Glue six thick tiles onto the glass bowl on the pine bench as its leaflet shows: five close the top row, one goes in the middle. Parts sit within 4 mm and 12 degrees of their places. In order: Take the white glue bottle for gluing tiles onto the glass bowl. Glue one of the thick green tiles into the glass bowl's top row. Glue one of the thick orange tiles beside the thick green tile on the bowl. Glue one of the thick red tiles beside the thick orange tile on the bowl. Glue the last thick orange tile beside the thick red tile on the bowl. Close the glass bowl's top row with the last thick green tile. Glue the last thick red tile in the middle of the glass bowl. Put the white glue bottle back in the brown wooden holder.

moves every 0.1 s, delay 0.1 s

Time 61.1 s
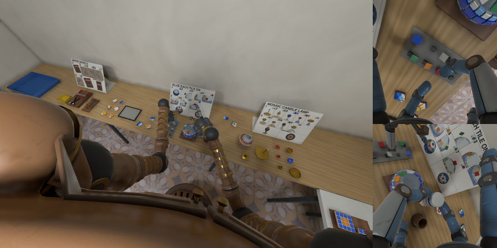C558 R521701381485567572598500521026t500478678i627500673m500523679r384500677e562677232 L460741403502600505587500451030t500525663i646500658m500475663r357500660e463670295 E518557

R472506515e465495515 L490512509496493499500
R487503508e482497509 L494507504
R497500501e494498504
R502499498500500500500e498499502
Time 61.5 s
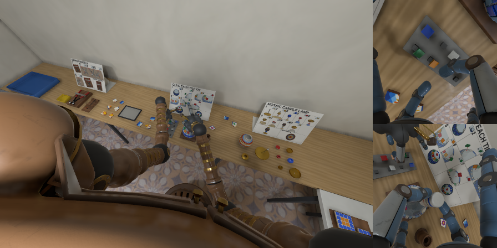C558 R508703387485567572598500520026t500478678i627500673m500523679r384500677e546675237 L456745407505600498592495462030t500525663i646500658m500475663r357500660e465666304 E518557

hold
hold
R500499499
hold
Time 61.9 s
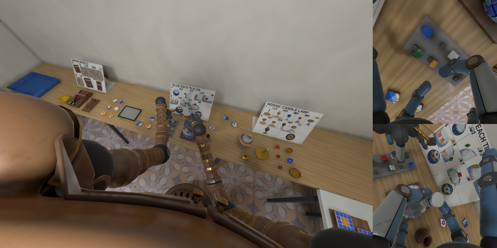C558 R508703388485567572598500520026t500478678i627500673m500523679r384500677e546675238 L455745407504600498592496462030t500525663i646500658m500475663r357500660e464666304 E518557

R502499499 L502499499
hold
hold
hold
